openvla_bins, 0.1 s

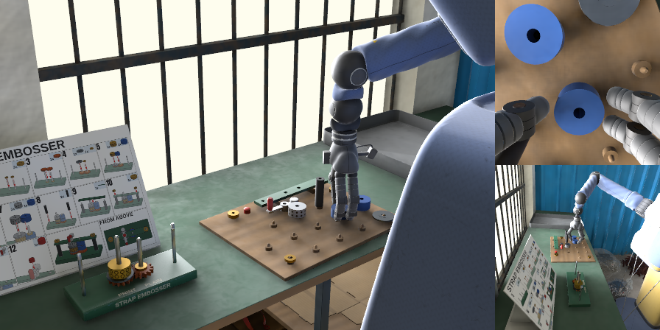R 237 105 1559, 1 92 39, 10 39 -92, 54, tips 0 -39 177, 15 37 178, -15 37 178. Camera 1581, 0 -92 -40

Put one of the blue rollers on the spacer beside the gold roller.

128 128 128 128 128 128 74 128 129 128 128 127 128 128 127 128
